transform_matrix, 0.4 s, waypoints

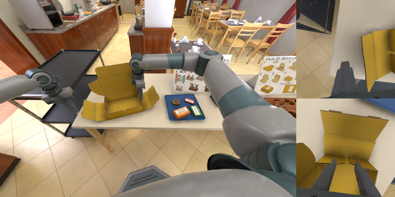R 624 -96 85, 1 0 -100, -100 -3 -1, 48. L 609 325 80, 0 -9 -100, 3 -100 9, 0. Base. Head -15 48. Camera 131 -20 606, 64 -18 -74, -27 -96 0
right matrix: 0.026 -1.000 0.008 0.624 -1.000 -0.026 -0.002 -0.096 0.002 -0.008 -1.000 0.085; gripper: 0.048
left matrix: 1.000 0.030 0.001 0.609 0.030 -0.996 -0.088 0.325 -0.002 0.088 -0.996 0.080; gripper: 0.000
base: 0.000 0.000 0.000
head: -0.268 0.836

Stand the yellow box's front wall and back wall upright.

right matrix: 0.026 -1.000 0.004 0.621 -1.000 -0.026 -0.003 -0.096 0.003 -0.004 -1.000 0.076; gripper: 0.050
left matrix: 1.000 0.030 0.000 0.607 0.030 -0.992 -0.125 0.318 -0.004 0.125 -0.992 0.042
head: -0.266 0.836
